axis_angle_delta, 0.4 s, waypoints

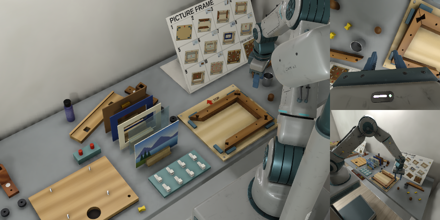R 477 -339 94, -1 -4 -100, -44 90 -3, 43. Base. Camera -302 643 1224, 55 -40 -73, -58 -81 0

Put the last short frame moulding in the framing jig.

position: 4.3 -6.2 0.4; rotation: -0.10 0.04 0.99 27.2
base: 0.0 0.0 0.0
